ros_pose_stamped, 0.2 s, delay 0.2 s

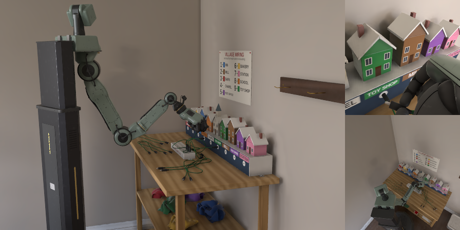R 556 -384 142, 44 6 -90, 10 -100 -2, 0, tips 23 43 128, 25 66 130, 8 54 75, -13 52 67. Base. Camera -1096 -1793 613, 70 69 -17, 70 -71 -2
pose: {position: {x: 0.5556, y: -0.3840, z: 0.1420}, orientation: {x: -0.972, y: -0.046, z: -0.228, w: 0.019}}
gripper: {position: 0.0000}
thumb: {thumb_x: 0.0229, thumb_y: 0.0425, thumb_z: 0.1281}
index: {index_x: 0.0247, index_y: 0.0657, index_z: 0.1305}
middle: {middle_x: 0.0082, middle_y: 0.0540, middle_z: 0.0753}
ring: {ring_x: -0.0134, ring_y: 0.0522, ring_z: 0.0669}
base: {forward: 0.0000, left: 0.0000, turn_left: 0.000}

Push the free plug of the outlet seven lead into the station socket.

pose: {position: {x: 0.5074, y: -0.4881, z: 0.1417}, orientation: {x: -0.972, y: 0.072, z: -0.224, w: -0.010}}
thumb: {thumb_x: 0.0257, thumb_y: 0.0605, thumb_z: 0.1181}
index: {index_x: 0.0288, index_y: 0.0487, index_z: 0.1195}
middle: {middle_x: 0.0082, middle_y: 0.0532, middle_z: 0.0759}
ring: {ring_x: -0.0134, ring_y: 0.0522, ring_z: 0.0663}
